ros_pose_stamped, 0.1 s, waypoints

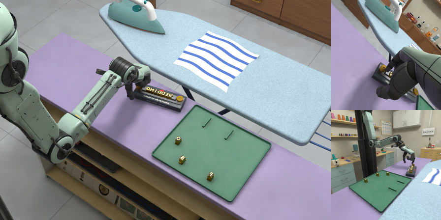R 542 264 72, 0 0 -100, 79 62 0, 34, tips 19 20 149, 19 93 150, 8 52 90, -13 48 80. Camera 43 -875 1408, 31 57 -76, 87 -49 -1
pose: {position: {x: 0.5420, y: 0.2642, z: 0.0716}, orientation: {x: 0.437, y: 0.899, z: -0.001, w: 0.002}}
gripper: {position: 0.0342}
thumb: {thumb_x: 0.0195, thumb_y: 0.0195, thumb_z: 0.1489}
index: {index_x: 0.0190, index_y: 0.0934, index_z: 0.1501}
middle: {middle_x: 0.0083, middle_y: 0.0523, middle_z: 0.0898}
ring: {ring_x: -0.0133, ring_y: 0.0482, ring_z: 0.0797}

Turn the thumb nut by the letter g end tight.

pose: {position: {x: 0.5374, y: 0.2583, z: 0.0637}, orientation: {x: 0.436, y: 0.900, z: -0.003, w: 0.001}}
gripper: {position: 0.0344}
thumb: {thumb_x: 0.0191, thumb_y: 0.0192, thumb_z: 0.1489}
index: {index_x: 0.0190, index_y: 0.0933, index_z: 0.1501}
middle: {middle_x: 0.0083, middle_y: 0.0523, middle_z: 0.0899}
ring: {ring_x: -0.0133, ring_y: 0.0489, ring_z: 0.0795}
